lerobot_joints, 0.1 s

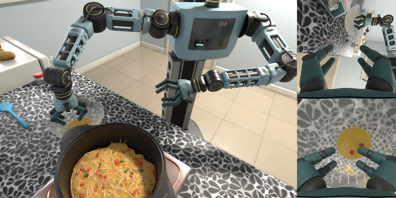R joints 48 102 -76 82 -78 64 51, 303 -641 64, 0 0 -100, -30 96 0, 44, tips 19 -30 114, 19 30 114, -19 30 114, -19 -31 115. L joints 71 9 -100 103 -100 16 -12, 285 -251 155, -16 -90 -40, -7 -39 92, 60, tips 19 39 131, 19 -37 131, -19 -37 131, -19 38 131. Torso joints 660. Camera 881 -424 635, -76 15 -63, 15 99 4
{"right_j1.pos": 48.1, "right_j2.pos": 101.7, "right_j3.pos": -76.0, "right_j4.pos": 81.9, "right_j5.pos": -77.6, "right_j6.pos": 64.2, "right_j7.pos": 51.2, "right_grip.pos": 40, "right_thumb_x.pos": 18.6, "right_thumb_y.pos": -30.5, "right_thumb_z.pos": 114.4, "right_index_x.pos": 18.6, "right_index_y.pos": 30.2, "right_index_z.pos": 114.4, "right_middle_x.pos": -18.6, "right_middle_y.pos": 30.2, "right_middle_z.pos": 114.3, "right_ring_x.pos": -18.6, "right_ring_y.pos": -30.7, "right_ring_z.pos": 114.6, "left_j1.pos": 71.3, "left_j2.pos": 8.8, "left_j3.pos": -99.9, "left_j4.pos": 102.7, "left_j5.pos": -100.1, "left_j6.pos": 16.0, "left_j7.pos": -11.8, "left_grip.pos": 53, "left_thumb_x.pos": 18.6, "left_thumb_y.pos": 38.5, "left_thumb_z.pos": 130.7, "left_index_x.pos": 18.6, "left_index_y.pos": -37.4, "left_index_z.pos": 130.9, "left_middle_x.pos": -18.6, "left_middle_y.pos": -37.5, "left_middle_z.pos": 130.9, "left_ring_x.pos": -18.6, "left_ring_y.pos": 38.3, "left_ring_z.pos": 131.2, "t1.pos": 659.5}

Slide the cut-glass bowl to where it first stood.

{"right_j1.pos": 50.7, "right_j2.pos": 107.3, "right_j3.pos": -70.9, "right_j4.pos": 87.8, "right_j5.pos": -77.9, "right_j6.pos": 72.0, "right_j7.pos": 53.3, "right_grip.pos": 40, "right_thumb_x.pos": 18.6, "right_thumb_y.pos": -30.6, "right_thumb_z.pos": 113.9, "right_index_x.pos": 18.6, "right_index_y.pos": 30.2, "right_index_z.pos": 114.5, "right_middle_x.pos": -18.6, "right_middle_y.pos": 30.2, "right_middle_z.pos": 114.5, "right_ring_x.pos": -18.6, "right_ring_y.pos": -29.9, "right_ring_z.pos": 114.7, "left_j1.pos": 71.3, "left_j2.pos": 8.8, "left_j3.pos": -99.9, "left_j4.pos": 102.7, "left_j5.pos": -100.2, "left_j6.pos": 16.0, "left_j7.pos": -11.8, "left_grip.pos": 54, "left_thumb_x.pos": 18.6, "left_thumb_y.pos": 38.8, "left_thumb_z.pos": 131.2, "left_index_x.pos": 18.6, "left_index_y.pos": -37.0, "left_index_z.pos": 130.4, "left_middle_x.pos": -18.6, "left_middle_y.pos": -37.3, "left_middle_z.pos": 130.5, "left_ring_x.pos": -18.6, "left_ring_y.pos": 38.4, "left_ring_z.pos": 131.2, "t1.pos": 659.5}
